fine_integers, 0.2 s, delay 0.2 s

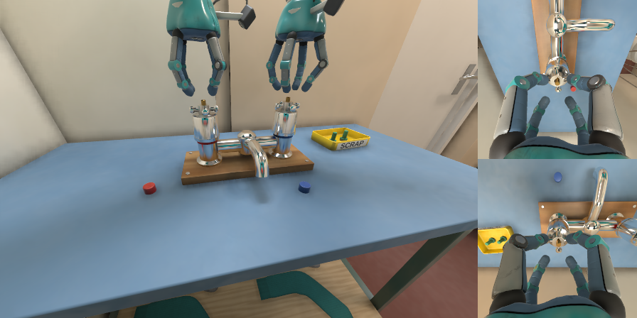R 498 -197 182, 0 -1 -100, 72 70 -1, 43, tips 0 -27 123, 27 0 123, 0 29 123, -27 0 123. L 503 -13 180, 0 1 -100, -72 -69 0, 42, tips 0 28 123, 27 0 123, 0 -27 123, -27 0 123. Base. Camera 166 -18 213, 85 -17 -50, -20 -98 0
49830,-19749,18245,12223,28935,-119,4253,0,-2717,12269,2690,0,12288,0,2875,12299,-2690,0,12340,50331,-1338,18036,-28857,12292,101,4188,0,2815,12315,2673,0,12289,0,-2713,12300,-2678,0,12286,0,0,0

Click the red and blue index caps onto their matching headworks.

43802,-19568,19207,12218,28940,-144,4632,0,-2895,12270,2933,0,12298,0,2999,12329,-2962,0,12348,47357,4541,19154,-28861,12297,120,4586,0,2986,12318,2912,0,12299,0,-2950,12309,-2918,0,12296,-6,-1,0
